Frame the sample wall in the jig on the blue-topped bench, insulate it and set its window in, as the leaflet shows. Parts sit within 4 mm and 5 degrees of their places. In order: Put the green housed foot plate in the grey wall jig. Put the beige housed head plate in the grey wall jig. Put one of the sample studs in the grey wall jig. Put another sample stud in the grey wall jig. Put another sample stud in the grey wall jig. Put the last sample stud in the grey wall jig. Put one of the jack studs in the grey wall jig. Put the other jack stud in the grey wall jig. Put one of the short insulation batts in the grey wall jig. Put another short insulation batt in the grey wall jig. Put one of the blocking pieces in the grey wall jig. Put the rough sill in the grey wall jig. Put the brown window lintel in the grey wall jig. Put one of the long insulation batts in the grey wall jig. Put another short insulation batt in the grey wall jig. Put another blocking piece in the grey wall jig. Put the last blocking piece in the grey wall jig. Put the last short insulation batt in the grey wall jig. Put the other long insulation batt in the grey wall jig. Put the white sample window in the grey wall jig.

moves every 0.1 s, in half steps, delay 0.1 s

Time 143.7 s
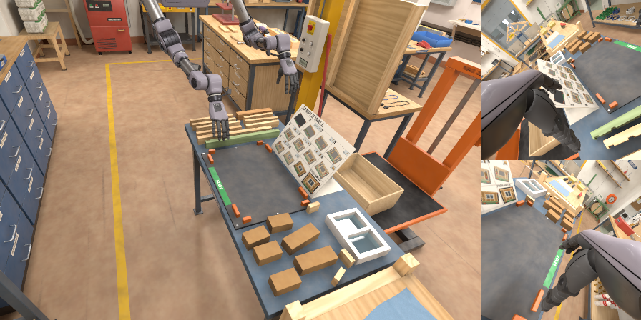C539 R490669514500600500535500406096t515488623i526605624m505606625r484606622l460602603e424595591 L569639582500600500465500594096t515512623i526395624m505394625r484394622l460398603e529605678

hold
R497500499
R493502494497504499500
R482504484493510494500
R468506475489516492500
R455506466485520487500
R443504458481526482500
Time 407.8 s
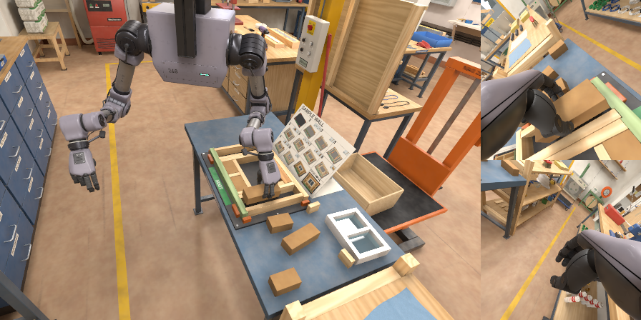C539 R376678429500600500538500408029t515525624i522569626m505568625r489540566l473538560e371651529 L536692443496599512465487593050t515486625i523421626m505421625r488457555l472460551e535646542

hold
hold
L500506500
L500512500498500501500
L500514500
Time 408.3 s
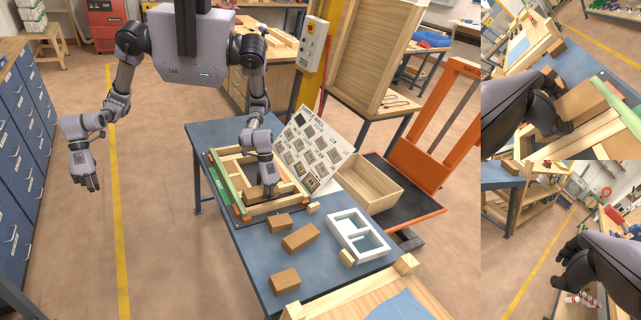C539 R376678429500600500538500408029t515525624i522569626m505568625r489540566l473538560e371651529 L535693444496599512465487593050t515486625i523421626m505421625r488457555l472460551e534646542

L500512500
L501508497
L502506495
L503506496
L500510500497500499500
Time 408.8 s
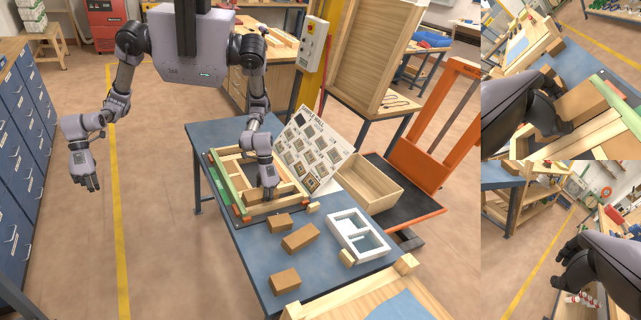C539 R376678429500600500538500408029t515525624i522569626m505568625r489540566l473538560e371651529 L536697443495599512465488593050t515486625i523421626m505421625r488457555l472460551e534646542

L498510505491500495500
L495510509483500492500
L497506508487500495500
hold
hold
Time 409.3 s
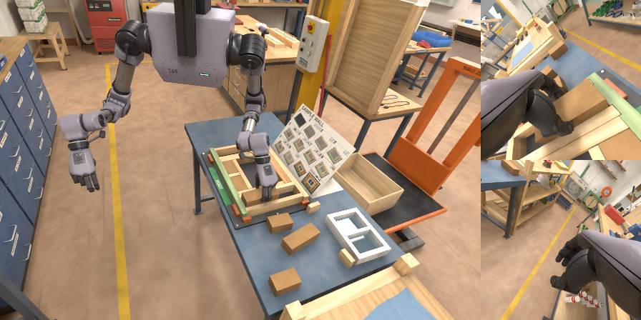C539 R376678429500600500538500408029t515525624i522569626m505568625r489540566l473538560e371651529 L535699444499600503465497593050t515487625i523421626m505421625r488457555l472460551e530645547

hold
hold
hold
L499512503495500498500
L495524504492500497500
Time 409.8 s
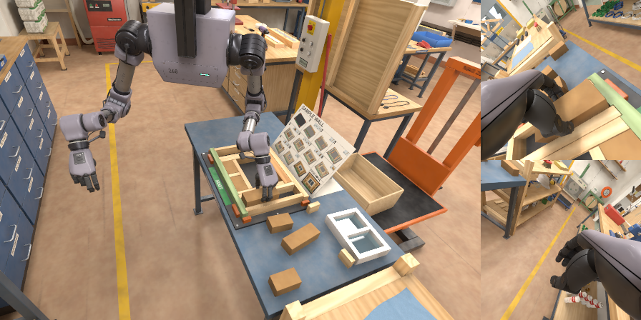C539 R376678429500600500538500408029t515525624i522569626m505568625r489540566l473538560e371651529 L535699444499600503465497593050t515487625i523421626m505421625r488457555l472460551e530645547

L495526504
L498514501
L500506500
Lt500482497m500508498
hold
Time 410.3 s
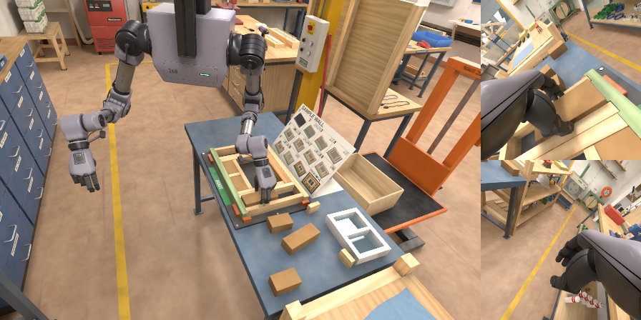C539 R376678429500600500538500408029t515525624i522569626m505568625r489540566l473538560e371651529 L535703444500600500465500594050t515486625i523421626m505421625r488457555l472460551e527644548

hold
L500502500t500491499i500505499m500504499
Lt501500500i500501500m500501500
L500502500t500501500i500499500m500499500
hold
Lt500501500i500499500m500499500
L500498500i500499500m500499500
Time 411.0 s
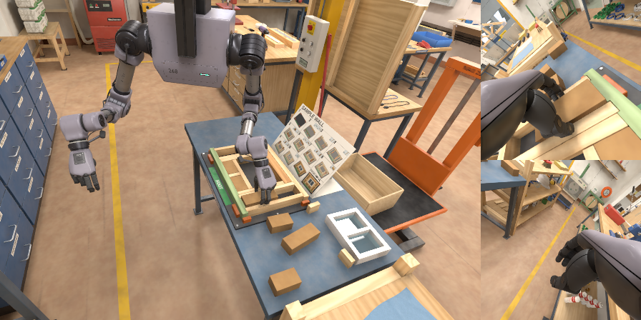C539 R376678429500600500538500408029t515525624i522569626m505568625r489540566l473538560e371651529 L535704444500600500464500593054t515489625i524420626m505419625r488457555l472460551e527644548

L500490500t500505500i500495500m500495500r500500501
L500480500i501494500m500494500r500502505l500501504
L500470500t500503500r500503506
L502466499r500502507l500501505
L502476499r500500506l500501504
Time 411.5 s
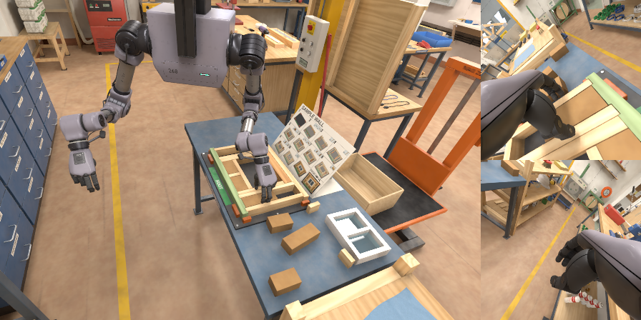C539 R376678429500600500538500408029t515525624i522569626m505568625r489540566l473538560e371651529 L535699444500600500465500593064t515493625i524414626m505414625r489460561l473461555e527644549

L500492500r500500504l500501504
hold
Lr500500501
L502500495
L506500475
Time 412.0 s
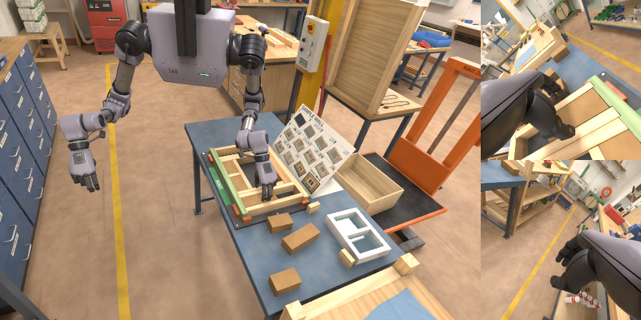C539 R376678429500600500538500408029t515525624i522569626m505568625r489540566l473538560e371651529 L535697444500600500465500594065t515493625i524413626m505413625r489460566l473462559e528644549

L509500449
L512498417
L516498398
L519498390
L520498391
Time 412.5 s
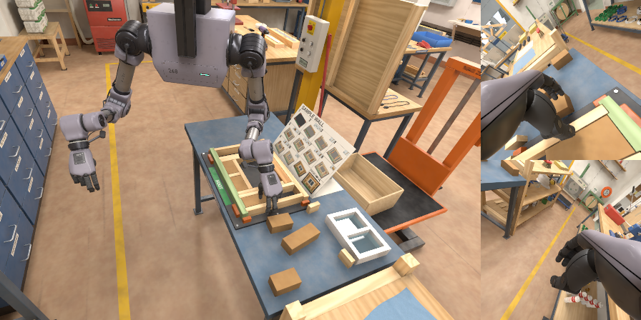C539 R376678429500600500538500408029t515525624i522569626m505568625r489540566l473538560e371651529 L537697428500600500465500594065t515493625i524413626m505413625r489460566l473462559e533651533

L519498390
L517498390500502500500
L517498390
L519498390
L518498388
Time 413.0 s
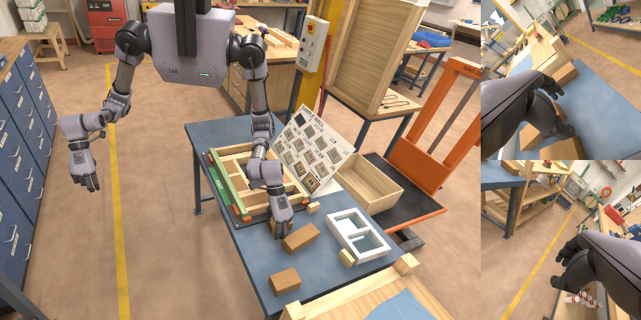C539 R376678429500600500538500408029t515525624i522569626m505568625r489540566l473538560e371651529 L543697396500600501465499594065t515493625i524413626m505413625r489460566l473462559e536656503

L519498390
L518498392
L518502392
L515508400
L512516417
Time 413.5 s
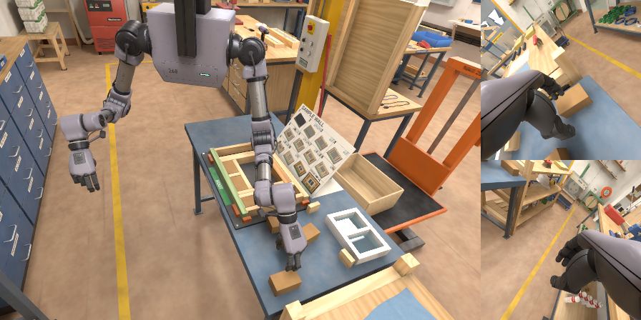C539 R376678429500600500538500408029t515525624i522569626m505568625r489540566l473538560e371651529 L548697370499600501465499594065t515493625i524413626m505413625r489460566l473462559e534652474

L506526451
L501532479
L499524498
L499512503
hold
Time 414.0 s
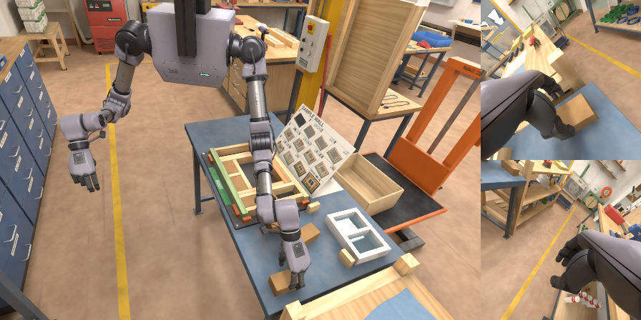C539 R376678429500600500538500408029t515525624i522569626m505568625r489540566l473538560e371651529 L550702358500600500465500594065t515493625i524413626m505413625r489460566l473462559e530647461

L500502500500502500500
hold
hold
L503512501
L503526501
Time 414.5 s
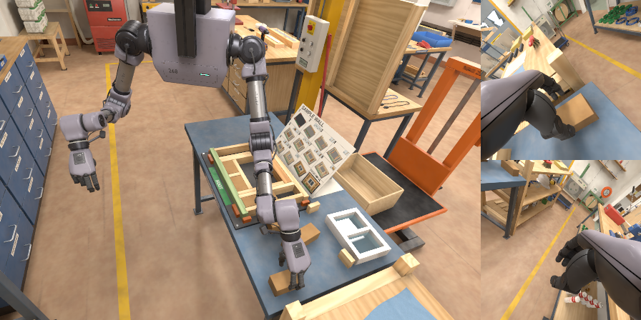C539 R376678429500600500538500408029t515525624i522569626m505568625r489540566l473538560e371651529 L550703358500600500466500594065t515493625i524413626m505413625r489460566l473462559e530647461

L500530500
L498526501
L500520500
L500516500
L499510498
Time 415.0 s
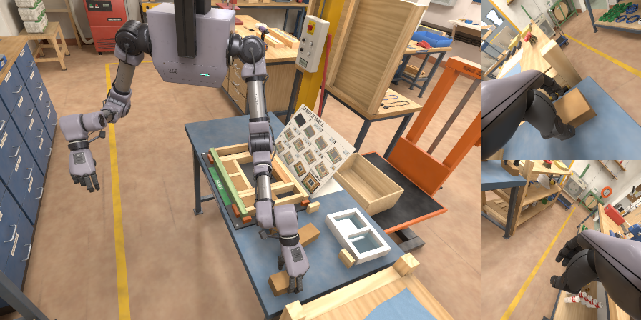C539 R376678429500600500538500408029t515525624i522569626m505568625r489540566l473538560e371651529 L550709358500600500466500594065t515493625i524413626m505413625r489460566l473462559e529646460

hold
L500500500
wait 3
Lt500497500i500502500m500504500
Lt500494500i499506500m500507500
Lt500491500i499509500m500505500
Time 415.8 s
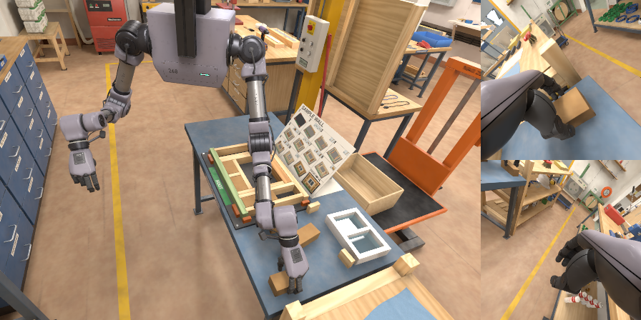C539 R376678429500600500538500408029t515525624i522569626m505568625r489540566l473538560e371651529 L550710358500600500466500594064t515492625i524414626m505414625r489460566l473462559e529646459

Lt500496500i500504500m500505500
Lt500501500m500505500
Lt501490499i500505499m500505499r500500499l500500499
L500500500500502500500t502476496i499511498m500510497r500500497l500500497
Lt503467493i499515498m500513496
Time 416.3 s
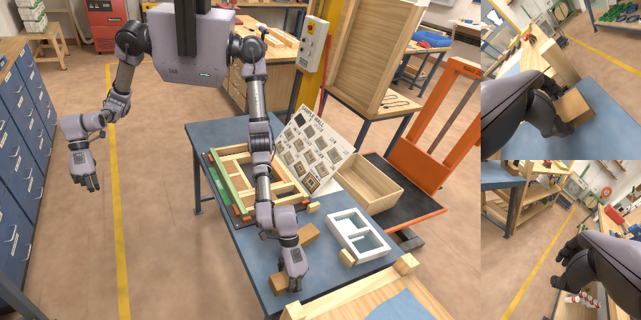C539 R376678429500600500538500408029t515525624i522569626m505568625r489540566l473538560e371651529 L550710358500600500466500594053t515488625i523420625m505421626r489460566l473462559e529646459

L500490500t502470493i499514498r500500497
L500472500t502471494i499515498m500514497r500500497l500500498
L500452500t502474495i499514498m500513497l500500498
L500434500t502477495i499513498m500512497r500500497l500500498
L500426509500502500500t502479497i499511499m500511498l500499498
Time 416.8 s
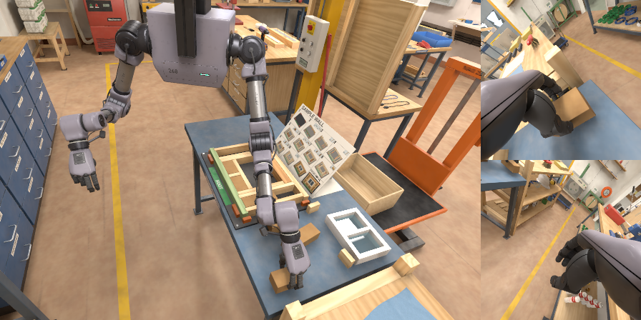C539 R376678429500600500538500408029t515525624i522569626m505568625r489540566l473538560e371651529 L550703358500600500467500594050t514486624i523421625m505421625r489460561l473462555e530647461

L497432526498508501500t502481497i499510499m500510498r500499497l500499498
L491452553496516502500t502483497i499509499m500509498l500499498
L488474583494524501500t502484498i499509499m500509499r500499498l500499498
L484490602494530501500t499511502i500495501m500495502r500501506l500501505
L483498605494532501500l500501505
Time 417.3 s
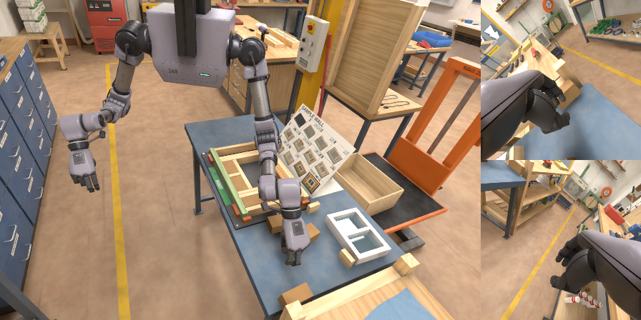C539 R376678429500600500538500408029t515525624i522569626m505568625r489540566l473538560e371651528 L548690371500600496480504598024t516469622i523430624m505430624r488459557l472461552e538651474

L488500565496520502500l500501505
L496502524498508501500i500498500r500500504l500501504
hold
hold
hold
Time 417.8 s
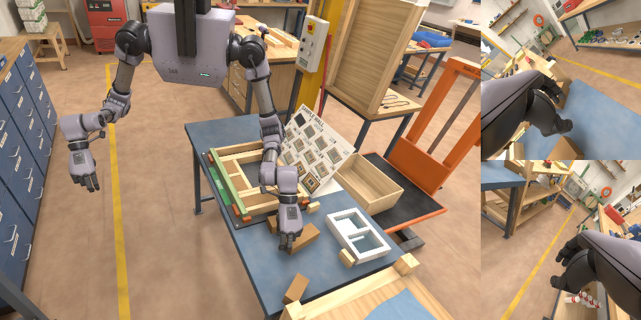C539 R376678429500600500538500408029t515525624i522569626m505568625r489540566l473538560e371651529 L546690382499600493492507599043t515482624i523424625m505424626r489460566l473463560e545652490

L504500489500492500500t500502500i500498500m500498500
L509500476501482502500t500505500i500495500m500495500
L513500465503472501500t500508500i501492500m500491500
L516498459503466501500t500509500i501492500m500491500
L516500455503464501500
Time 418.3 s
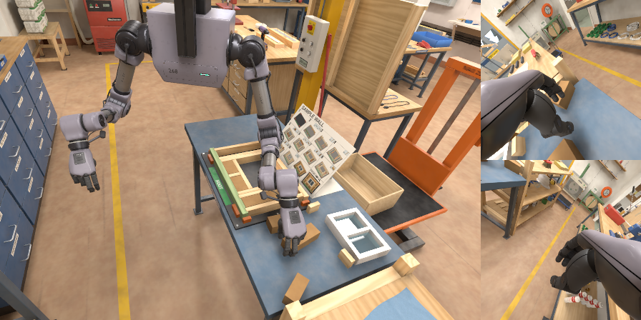C539 R376678429500600500538500408029t515525624i522569626m505568625r489540566l473538560e371651529 L548690378499600494480506598052t515487624i524419625m505419626r489460566l473463560e542653485

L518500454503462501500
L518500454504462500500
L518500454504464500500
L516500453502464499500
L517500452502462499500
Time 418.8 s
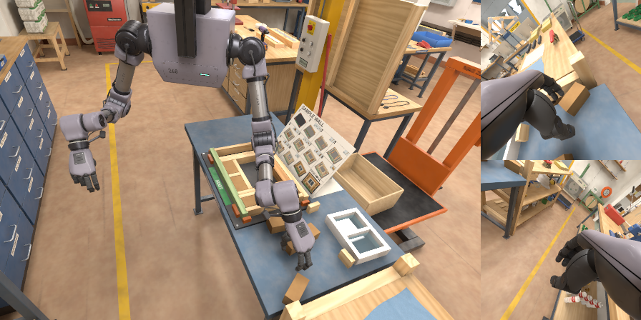C539 R376678429500600500538500408029t515525624i522569626m505568625r489540566l473538560e371651529 L553690364499600497446502584064t515493624i524414625m505413626r489460566l473463560e534650469

L516502455504462498500
L516508455504462498500
L515524460502468499500
L511538471502476499500
L508544483502486499500
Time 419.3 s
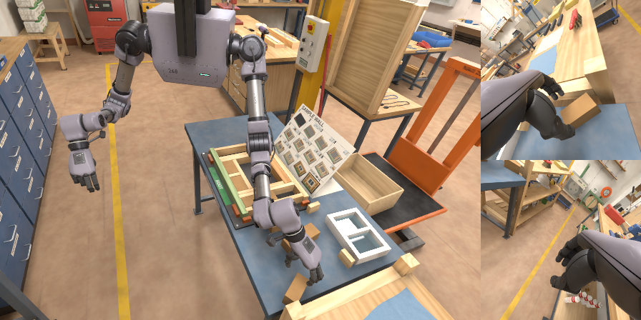C539 R376678429500600500538500408029t515525624i522569626m505568625r489540566l473538560e371651529 L557692354500600500424500565064t515493624i524414625m505413626r489460566l473463560e527642451

L502536495
L500524500
hold
L500500500
hold
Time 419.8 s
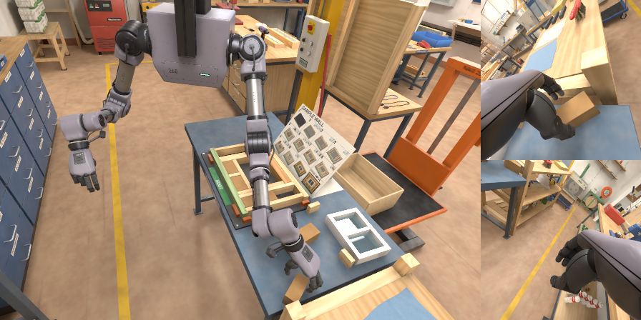C539 R376678429500600500538500408029t515525624i522569626m505568625r489540566l473538560e371651529 L558700352500600501420499560064t515493624i524414625m505413626r489460566l473463560e525638446

L501504502
L502514499
L501526497
L499534498
L500534500
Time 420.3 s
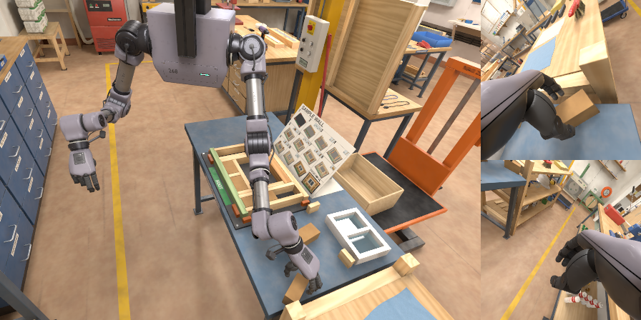C539 R376678429500600500538500408029t515525624i522569626m505568625r489540566l473538560e371651529 L558703352500600501420500560064t515493624i524414625m505413626r489460566l473463560e524637445

L500526500
L500516500
L496508502
L495502504
L494496505
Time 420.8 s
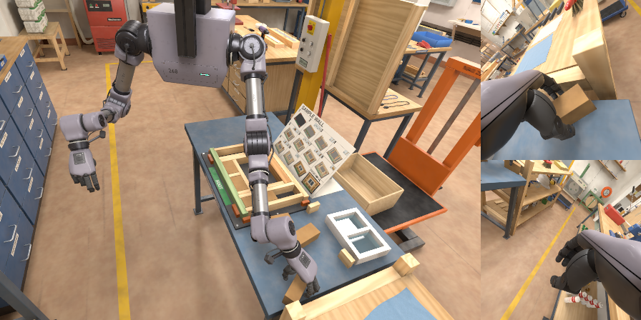C539 R376678429500600500538500408029t515525624i522569626m505568625r489540566l473538560e371651529 L558708352500600500420500560064t515493624i524414625m505413626r489460566l473463560e523635443

L492490506
L488488508
L485486511
L483486515
L481486516
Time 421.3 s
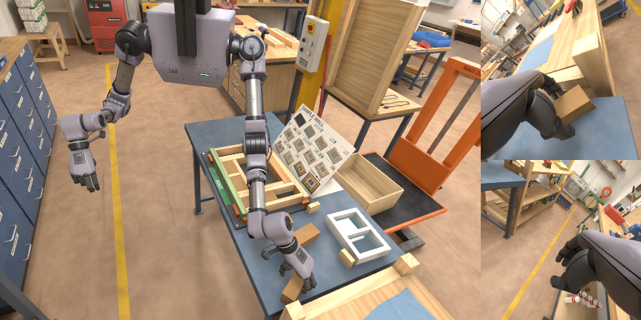C539 R376678429500600500538500408029t515525624i522569626m505568625r489540566l473538560e371651529 L555706354500600500420500560064t515493624i524414625m505413626r489460566l473463560e523639447

L479490516
L477490517
L475494518500500500500
L477496517
L479498516
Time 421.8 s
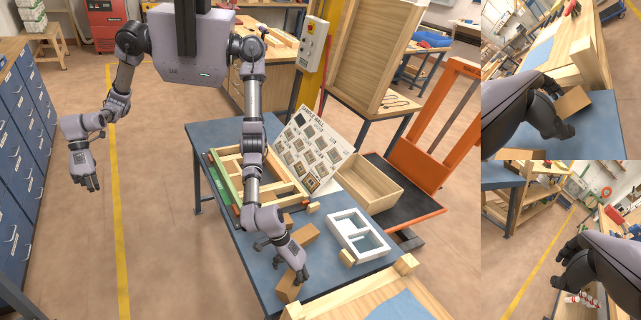C539 R376678429500600500538500408029t515525624i522569626m505568625r489540566l473538560e371651529 L549703359500600500420500560064t515493624i524414625m505413626r489460566l473463560e521644454

L482500513
L490500507
L496500502
hold
hold
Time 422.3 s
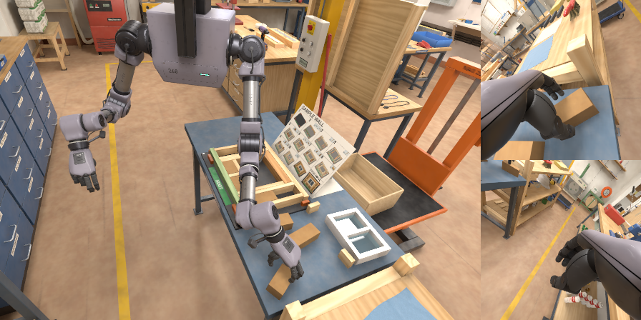C539 R376678429500600500538500408029t515525624i522569626m505568625r489540566l473538560e371651529 L546703361500600500420500560064t515493624i524414625m505413626r489460566l473463560e519646457

hold
hold
L502486499
L503474496
L507478486500502500500
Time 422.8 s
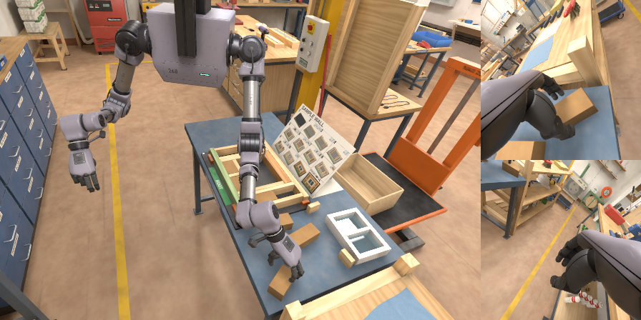C539 R376678429500600500538500408029t515525624i522569626m505568625r489540566l473538560e371651529 L546701361500600500420500560064t515493624i524414625m505413626r489460566l473463560e519646457

L511496477
L509514482500502500500
L503522492
L498518501
hold
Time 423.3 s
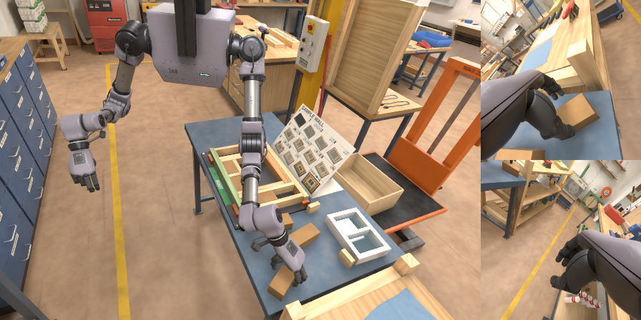C539 R376678429500600500538500408029t515525624i522569626m505568625r489540566l473538560e371651529 L548702357500600501421500561064t515493624i524414625m505413626r489460566l473463560e520644453

L500500500
hold
L500502500
L501514497
L503524496
L502528499
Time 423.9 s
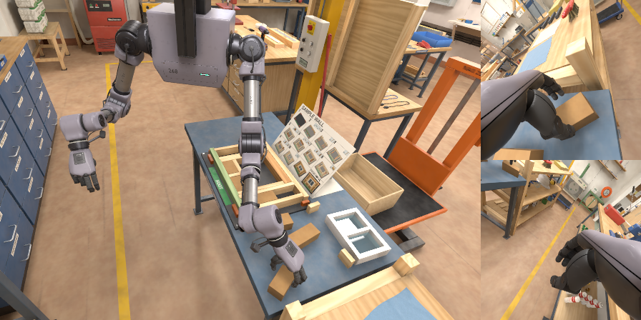C539 R376678429500600500538500408029t515525624i522569626m505568625r489540566l473538560e371651529 L548704357500600500421500561064t515493624i524414625m505413626r489460566l473463560e520643453

L501528502
L500524500
L500516500
L499508498
hold
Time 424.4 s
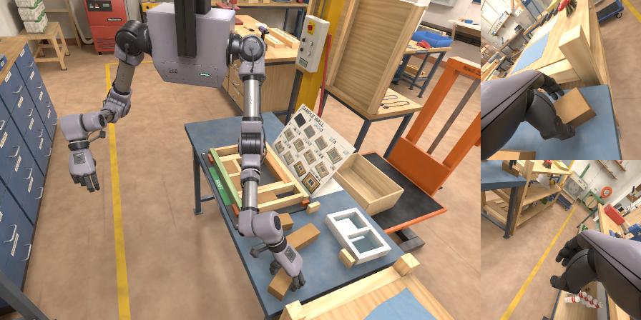C539 R376678429500600500538500408029t515525624i522569626m505568625r489540566l473538560e371651529 L548710357500600500421500561064t515493624i524414625m505413626r489460566l473463560e519642451

L500500500
hold
Lt500497500i500502500m500502500
Lt500494500i500505500m500505500
Lm500509500
Lt500495500i500505500m500505500
Lt500496500i500505500m500505500
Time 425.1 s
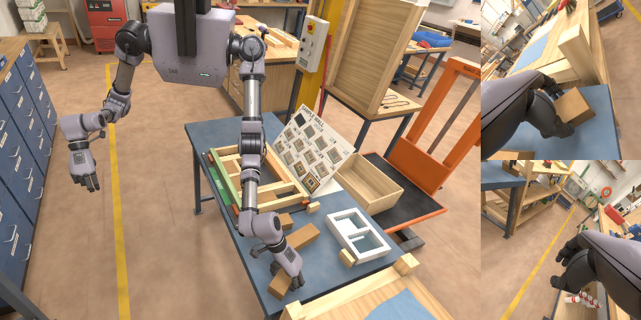C539 R376678429500600500538500408029t515525624i522569626m505568625r489540566l473538560e371651529 L548710357500600500421500561057t515489624i524417625m505417626r489460566l473463560e519642451

Lt500501500i500501500m500501500
Lt501489499i500505499m500506498r500500499l500500499
Lt502476496i499510499m500511497r500500497l500500497
L500496500t503467493i499514498m500515496
L500480500t502471494i499513498m500514496r500500497l500500497
L500460500i499514498m500515496r500500497l500500498
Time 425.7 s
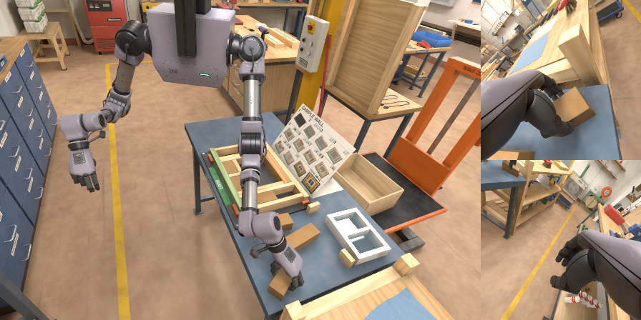C539 R376678429500600500538500408029t515525624i522569626m505568625r489540566l473538560e371651529 L548710357500600500421500561050t515486624i523421625m505421625r489460563l473463557e519642451

L500440500t502475495i499513498m500514497l500500498
L499426503500502500500t502477496i499512499m500513497r500500497l500500498
L495428522498508501500t502479497i499510499m500512498l500500498
L488440550497518499500t502481497i499509499m500511498r500499497l500499498
L483468581497528499500t502482498m500510498l500499498
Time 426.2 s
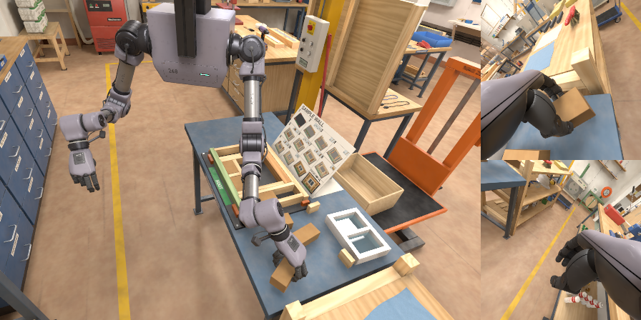C539 R376678429500600500538500408029t515525624i522569626m505568625r489540566l473538560e371651529 L548696358500600499421500562050t514486624i523421625m505421625r489460560l473463554e521646457

L478488599497534499500t501483498i499508499r500499498
L477498606496538500500t501484498m500509498r500499498l500499498
L475500607496538500500r500499499
L475502607495538498500r500498499l500499499
L474502609495540498500
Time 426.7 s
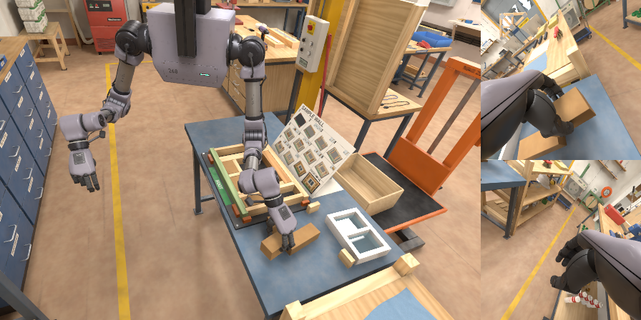C539 R376678429500600500538500408029t515525624i522569626m505568625r489540566l473538560e371651528 L542690383501600495444505583051t515487625i523421625m505421626r488458556l473461551e526657487

L474504609495540498500
L474502609496540497500
L474502609496540497500
L476502604495538498500
L481502588496532497500
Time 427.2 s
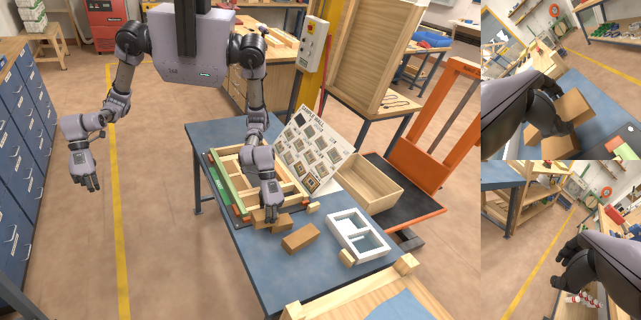C539 R376678429500600500538500408029t515525624i522569626m505568625r489540566l473538560e371651528 L534690412502599490477510597051t515487624i523421625m505421626r488457556l472461551e532655521

L485502567497524499500
L491502533498514501500
L497502512
hold
hold
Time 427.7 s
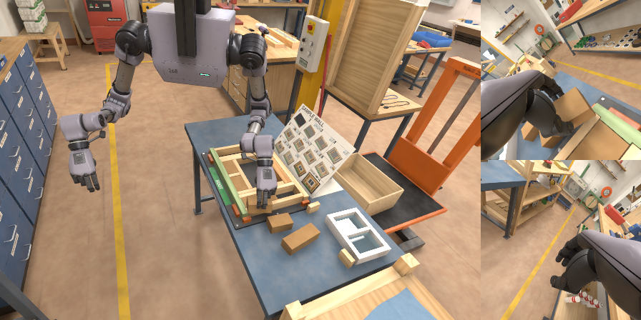C539 R376678429500600500538500408029t515525624i522569626m505568625r489540566l473538560e371651529 L531690426501599487496513599051t515487624i523421625m505421626r488457556l472461551e536648537

hold
hold
hold
L501502502
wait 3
B498499501
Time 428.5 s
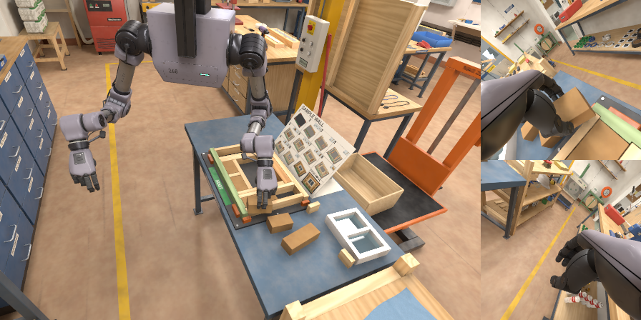C539 R376678429500600500538500408029t515525624i522569626m505568625r489540566l473538560e371651529 L531690426501599487496513599051t515487624i523421625m505421626r488457556l472461551e536648537

B493494505
B484487510
B475480516
B467474521
B462469526
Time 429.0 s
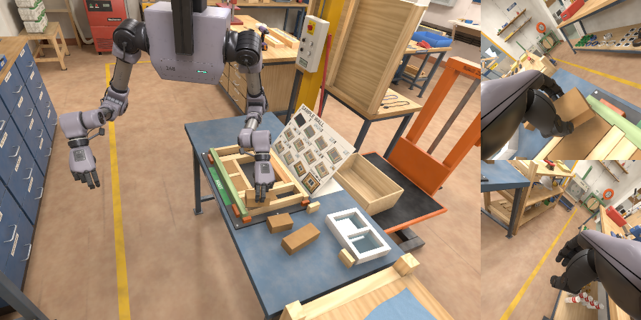C539 R374678435500600500542500409029t515525624i522569626m505568625r489540566l473538560e367651533 L529690437501599487492513599051t515487624i523421625m505421626r488457556l472461551e532648546

L498500501 B456465529
B452460532
B448457535
B447456536
B446456536
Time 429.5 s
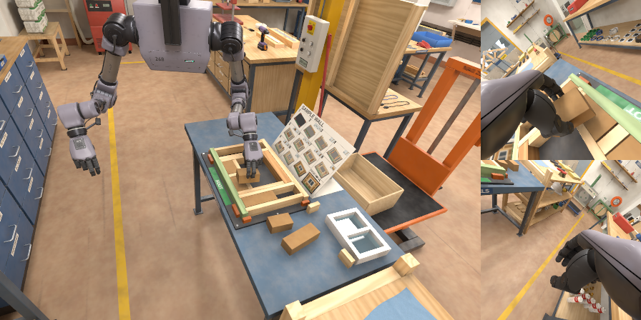C539 R367678452500600500552500415029t515525624i522569626m505568625r489540566l473538560e349651548 L521690472502599487481513597051t515487624i523421625m505421626r488457556l472461551e512648579

B449458534
B451460533
B454462531
B459466528
B465472523
